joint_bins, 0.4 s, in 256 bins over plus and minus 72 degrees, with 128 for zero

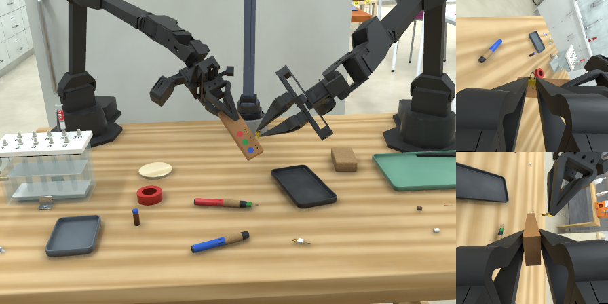R joints 55 17 87 -7 27 125, 407 6 190, 48 58 -66, 71 18 68, 15. L joints 33 17 93 61 42 153, 451 71 183, 17 -81 -56, -46 -57 68, 10. Camera 1312 124 530, -90 -13 -41, -13 99 -3

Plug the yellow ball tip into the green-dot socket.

128 128 128 128 128 128 20 130 128 129 129 126 127 19
